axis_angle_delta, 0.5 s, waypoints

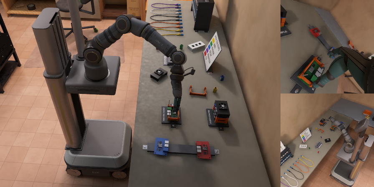R 500 -289 97, -7 1 -100, -2 -100 -1, 81, tips 13 -13 102, 18 90 104, 4 90 105. Base. Camera 372 -1155 1000, -4 71 -70, 100 6 1

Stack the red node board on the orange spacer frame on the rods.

position: -0.1 -0.1 3.0; rotation: 0.06 0.85 -0.53 0.1; thumb: -0.1 -0.1 -0.1; index: 0.0 0.3 -0.1; middle: 0.0 0.3 -0.1
base: 0.0 0.0 0.0
